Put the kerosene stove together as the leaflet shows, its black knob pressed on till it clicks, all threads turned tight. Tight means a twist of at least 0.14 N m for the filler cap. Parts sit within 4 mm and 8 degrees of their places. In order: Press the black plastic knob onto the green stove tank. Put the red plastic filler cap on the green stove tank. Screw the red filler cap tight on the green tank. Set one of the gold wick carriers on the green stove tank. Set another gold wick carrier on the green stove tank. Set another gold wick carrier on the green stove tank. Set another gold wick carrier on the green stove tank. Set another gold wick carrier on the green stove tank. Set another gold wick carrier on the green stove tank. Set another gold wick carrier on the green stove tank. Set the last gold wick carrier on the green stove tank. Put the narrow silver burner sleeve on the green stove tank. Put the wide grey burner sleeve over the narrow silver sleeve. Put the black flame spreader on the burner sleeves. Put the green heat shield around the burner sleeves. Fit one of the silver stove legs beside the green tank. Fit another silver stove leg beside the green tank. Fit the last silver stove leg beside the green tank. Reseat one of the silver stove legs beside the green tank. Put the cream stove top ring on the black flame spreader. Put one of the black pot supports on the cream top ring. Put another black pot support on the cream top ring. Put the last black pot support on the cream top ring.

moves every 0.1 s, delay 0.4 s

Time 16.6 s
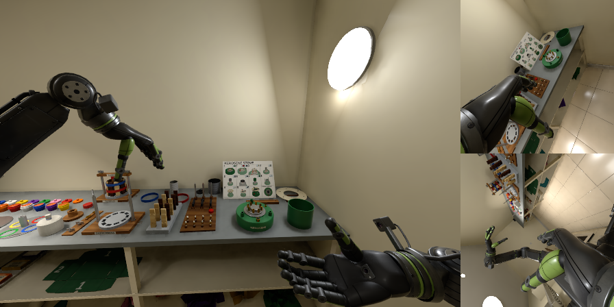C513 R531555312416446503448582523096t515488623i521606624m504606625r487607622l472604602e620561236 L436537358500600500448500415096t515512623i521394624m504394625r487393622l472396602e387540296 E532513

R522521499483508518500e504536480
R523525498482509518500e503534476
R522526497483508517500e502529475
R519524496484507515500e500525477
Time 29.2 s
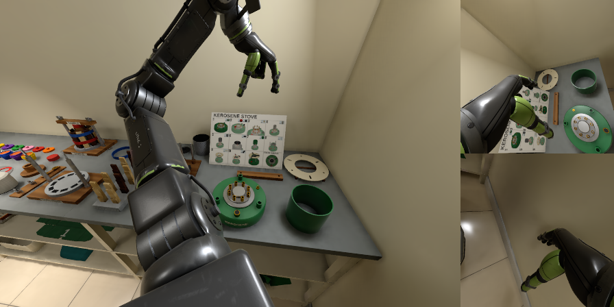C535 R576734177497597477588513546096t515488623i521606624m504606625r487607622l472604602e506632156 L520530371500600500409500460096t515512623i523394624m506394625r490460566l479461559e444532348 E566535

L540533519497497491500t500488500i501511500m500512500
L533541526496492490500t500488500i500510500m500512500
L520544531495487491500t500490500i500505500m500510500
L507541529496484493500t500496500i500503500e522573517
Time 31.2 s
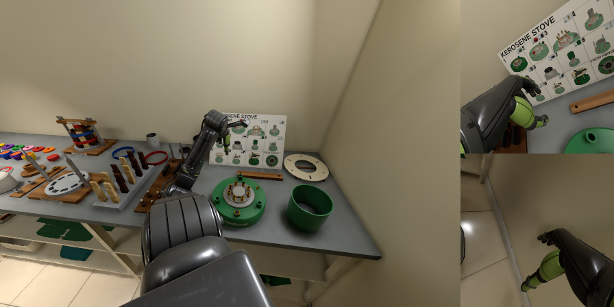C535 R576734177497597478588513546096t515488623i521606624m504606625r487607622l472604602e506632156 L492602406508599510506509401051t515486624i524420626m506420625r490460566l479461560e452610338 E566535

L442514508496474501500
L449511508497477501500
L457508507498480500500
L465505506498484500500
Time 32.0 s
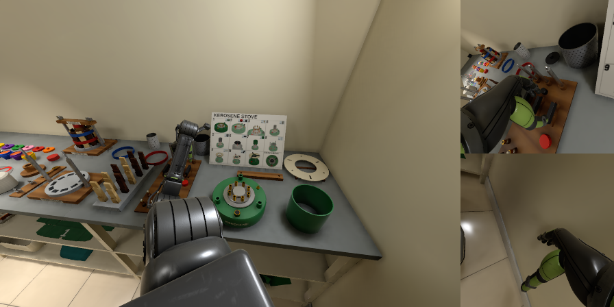C535 R576734177498597478588513546096t515488623i521606624m504606625r487607622l472604602e507632156 L442618412500600502572502430051t515486624i524420626m506420625r490460566l479461560e445612331 E566535

L498504500
L501501500
L501500499500500500500
hold
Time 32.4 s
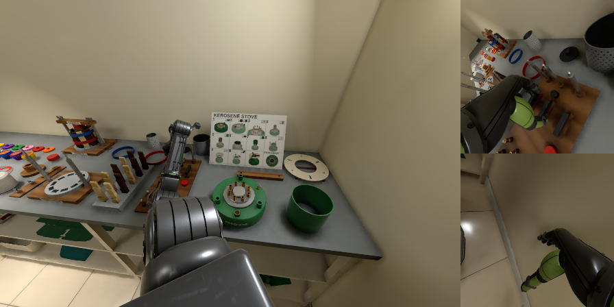C535 R576734177497597478588513546096t515488623i521606624m504606625r487607622l472604602e507632156 L431621414500600500581500442051t515486624i524420626m506420625r490460566l479461560e445610333 E566535

hold
hold
hold
L502498500
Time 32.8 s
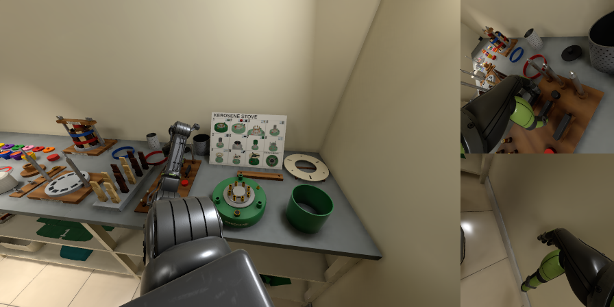C535 R576734177497597478588513546096t515488623i521606624m504606625r487607622l472604602e507632156 L430622414500600500582500443051t515486624i524420626m506420625r490460566l479461560e445611333 E566535

L503497499
hold
hold
hold
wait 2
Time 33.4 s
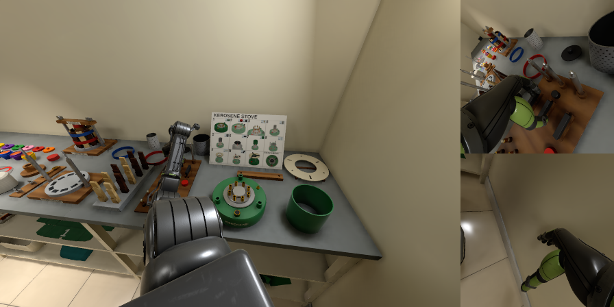C535 R576734177497597478588513546096t515488623i521606624m504606625r487607622l472604602e507632156 L431622414500600500582500443051t515486624i524420626m506420625r490460566l479461560e445610333 E566535

L500502509
L499506518
L500506520
L500505517
L500504513
L500504509
L501506505
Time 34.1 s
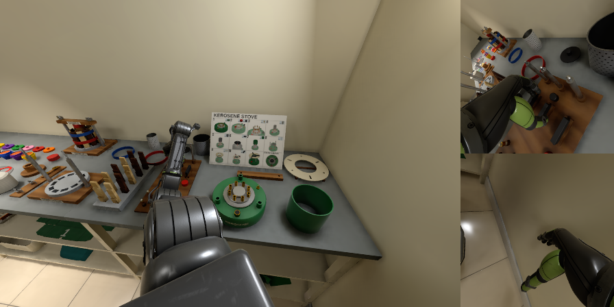C535 R576734177497597478588513546096t515488623i521606624m504606625r487607622l472604602e507632156 L430623418500600500582500443051t515486624i524420626m506420625r490460566l479461560e446609335 E566535

L502510501
L501509499
L501503500
hold
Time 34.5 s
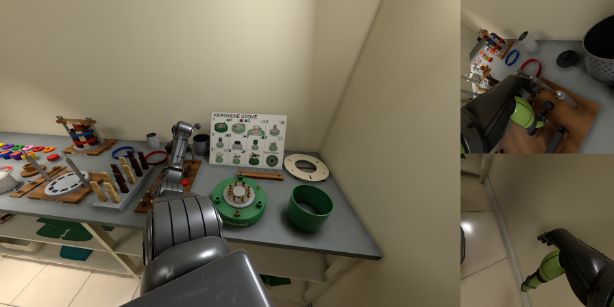C535 R576734177497597478588513546096t515488623i521606624m504606625r487607622l472604602e507632155 L430626424500600500582500443051t515486624i524420626m506420625r490460566l479461560e447606338 E566535

hold
L501499499
hold
hold
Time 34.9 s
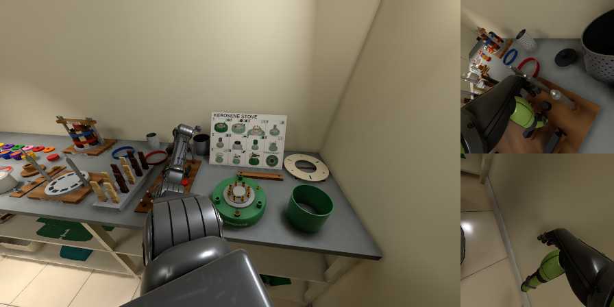C535 R576734177497597478588513546096t515488623i521606624m504606625r487607622l472604602e507632155 L430630425500600500582500443051t515486624i524420626m506420625r490460566l479461560e448607338 E566535

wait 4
L501506499t500495500i500505500m500505500
L501513499
L501516499t500495500i500505500m500505500
L501515500t500496499m500502499
L502509500t501481496i499510498m500509497r500500497l500500498
L502502499500500501500t500494499i500504499m500504499r500500499l500500499
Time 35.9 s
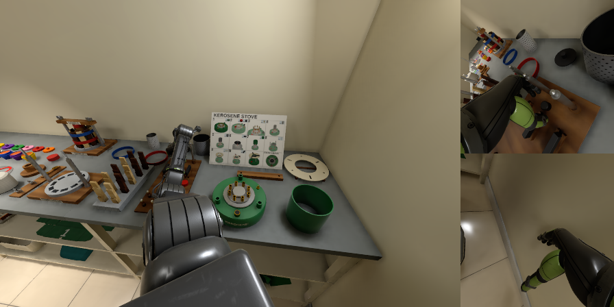C535 R576734177497597478588513546096t515488623i521606624m504606625r487607622l472604602e507632155 L430630425500600500582500443051t515486624i524420626m506420625r490460566l479461560e448607338 E566535

Lt501484496i499509498m500509498r500500498l500500498
Lt499509502i500496501m500496502r500500501l500500501
Lt499503502i500501501m500502502
Li500498501m500499501
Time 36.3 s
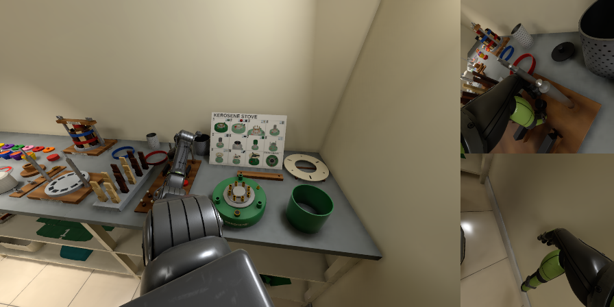C535 R576734177497597478588513546096t515488623i521606624m504606625r487607622l472604602e507632155 L430637425500600500582500443038t515479624i524426625m506426625r490460566l479461560e449609336 E566535

Lt501490498i500505499m500506498r500500498l501500499
Lt500497500i501504500m500505500r500500501l501500500
Lt500498501m500503501r500500501
Lt500504501i500503501m500497501
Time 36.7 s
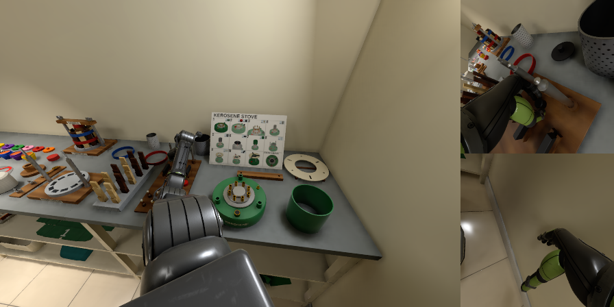C535 R576734177497597478588513546096t515488623i521606624m504606625r487607622l472604602e507632156 L430637425499600500582500443026t515471623i523431625m506431624r490460565l478461559e449610336 E566535

Li500504500
L501499500i500505500
Lt500501500i500506500
Li500505500
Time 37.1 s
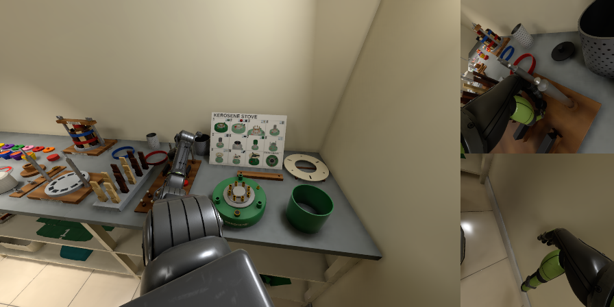C535 R576734177497597478588513546096t515488623i521606624m504606625r487607622l472604602e507632156 L430637425499600500582500443020t515470624i524435625m506435625r490460566l479461559e449610336 E566535

Lt501492499i499502499m500503499r500500499
Lt501486497i499503498m500506498r500500497l500500497
Lt501488497
Li499507498m500504499r500500497
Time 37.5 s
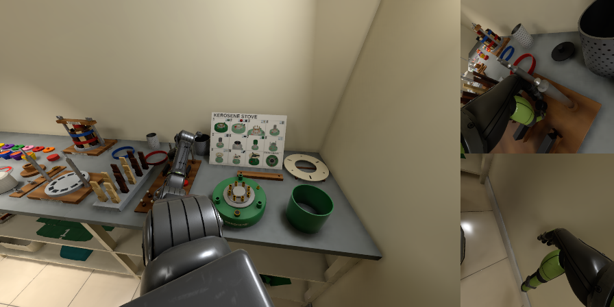C535 R576734177497597478588513546096t515488623i521606624m504606625r487607622l472604602e507632156 L430637425499600500582500443023t515473624i524439626m506431625r490460566l479461559e449610336 E566535

Lt502489497i498510497m500504499r500500497l501500498
Lt502487497i498511497m500505499l501499498
Lt502486496r500500497l501499498
L501497499t502485496r500500497l500500498
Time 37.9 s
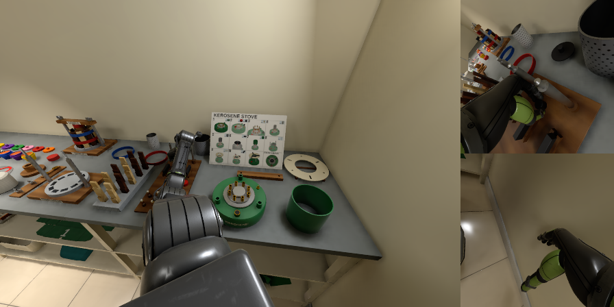C535 R576734177497597478588513546096t515488623i521606624m504606625r487607622l472604602e507632156 L430637425499600500582500443018t515469624i524438626m506435624r490460564l479461557e449610336 E566535

L502488499m500505498l500500498
L505478498501502501500r500499497l500500498
L513473494503506502500
L521472488505510504500
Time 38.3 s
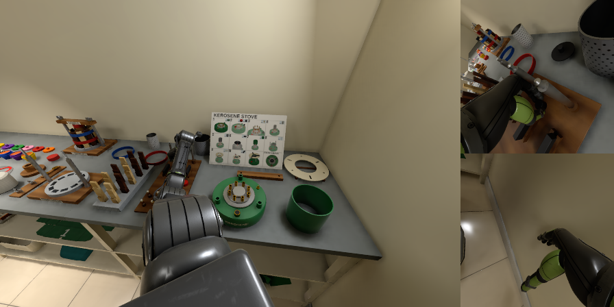C535 R576734177497597478588513546096t515488623i521606624m504606625r487607622l472604602e507632156 L430637425499600500582500443017t515469624i524440626m506436624r490460561l479460555e449610336 E566535

L530466483507514506500t503484495i498511496r499499499l500499499e492509485
L538459480508518507500t504482494i497512495m499506497e491507485
L544457477508521507500t504480493i497513495m499507497r499499499e492506488
L547460476508523507500t504479492i497513495m500508497r500498499l500499499e494505491
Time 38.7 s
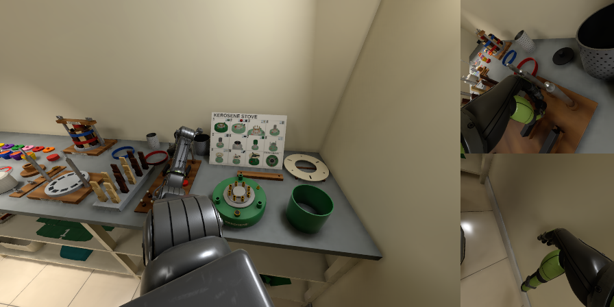C535 R576734177497597478588513546096t515488623i521606624m504606625r487607622l472604602e507632155 L431631424498600501581502441016t514469624i524439626m506436624r491459558l479460552e448610336 E566535

L550464474507525506500i498514495m500507498e495503492
L553470473506526504500t503479493e497502494
L555479472504527503500e499503495
L557487471502528502500e501504497
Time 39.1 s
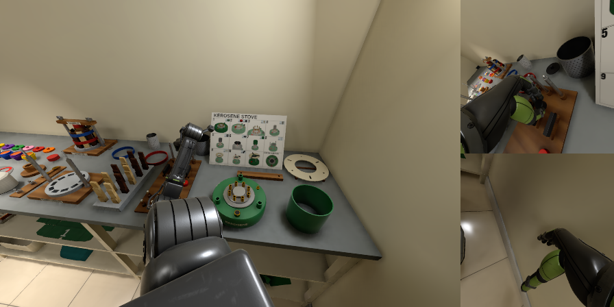C535 R576735177498597478588513546096t515488623i521606624m504606625r487607622l472604602e507632156 L447614416490598515561518423016t515469624i524440625m506437624r490458556l478459551e445613329 E566535

L556493472500528500500e502503498
L556498473499528500500
L557502473497528501500
L557505474494528501500
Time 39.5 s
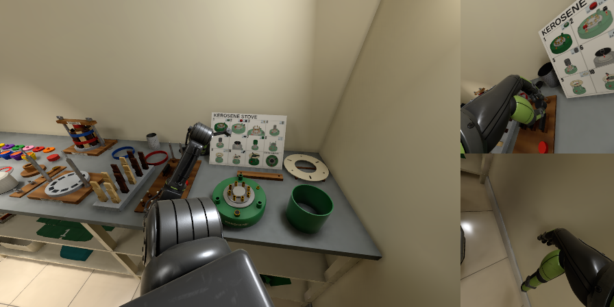C535 R576735177497597478588513546096t515488623i521606624m504606625r487607622l472604602e506632156 L470601404491596528526530408016t515469624i525440625m506437624r490457556l478458551e443615327 E566535

L556507475492528502500
L554510476491526504500
L550512478489524505500e509486522
L545512481489521505500
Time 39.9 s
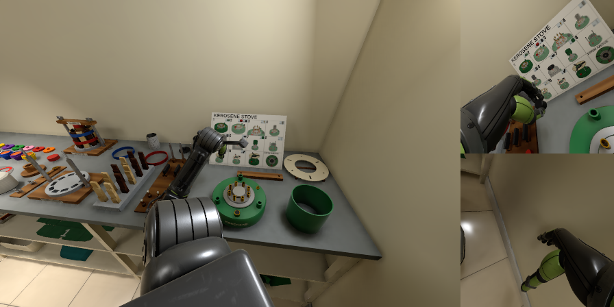C535 R576735177497597477588513546096t515488623i521606624m504606625r487607622l472604602e506632156 L490600393500596529491529405016t515469624i525440625m506437624r490457556l478458551e445616327 E566535

L538511484490518504500
L531511487492515504500
L523512490494510503500t505479493i496514495m500508497
L515513494496506501500
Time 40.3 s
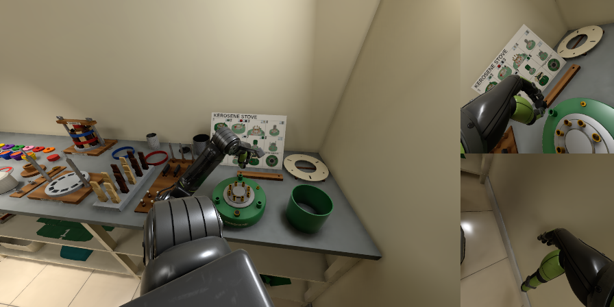C535 R576735177497597477588513546096t515488623i521606624m504606625r487607622l472604602e506632156 L514605381504599516453516413016t515469624i525440625m506437624r490457556l478458551e449612334 E566535

L508515497498503500500t504483494i497513495m500506497
L503516499t502486496i498512496m500504498
L501511499
L500504499
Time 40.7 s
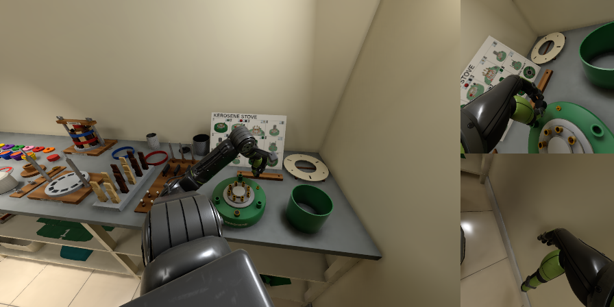C535 R576735177497597477588513546096t515488623i521606624m504606625r487607622l472604602e506632156 L529611373498600501432500427016t515469624i525440626m506437624r490457556l478458551e453607341 E566535

Li498511496
hold
hold
hold
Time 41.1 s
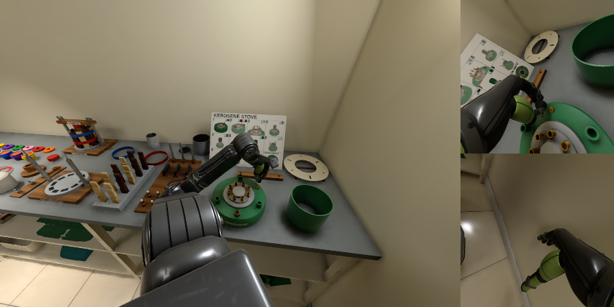C535 R576735177497597478588513546096t515488623i521606624m504606625r487607622l472604602e506632156 L531618373498600499429498429016t516469624i524439626m506437624r490457556l478458551e453609339 E566535

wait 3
L500504494500500499500
L499508490500500497500
L499506492
L500502496500500499500
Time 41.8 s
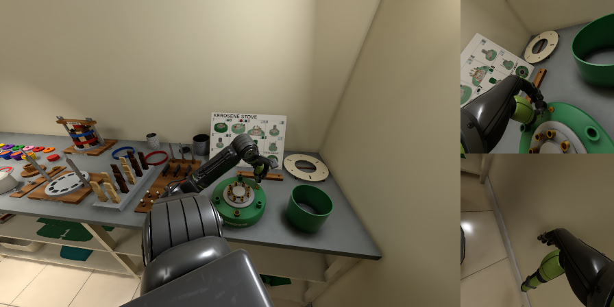C535 R576735177497597477588513546096t515488623i521606624m504606625r487607622l472604602e506632156 L530618373498600500430498429016t516470624i524440626m506437624r490457556l478458551e453610339 E566535

hold
hold
hold
L500499499
